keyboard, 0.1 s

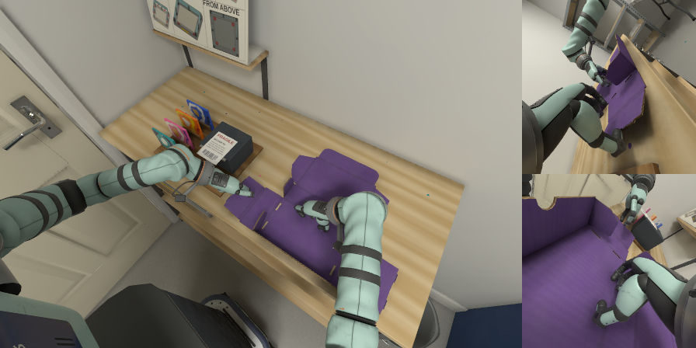R 98 646 250, -1 100 -3, -77 1 63, 26, tips 13 12 90, 13 65 90, 5 37 61. L -88 614 324, 35 93 15, -90 28 34, 31, tips 12 -9 91, 13 -68 91, 5 -36 62. Base. Camera 646, -5 84 54, 100 6 0

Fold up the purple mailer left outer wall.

L> d4 r6 s3 k1 l2 x5
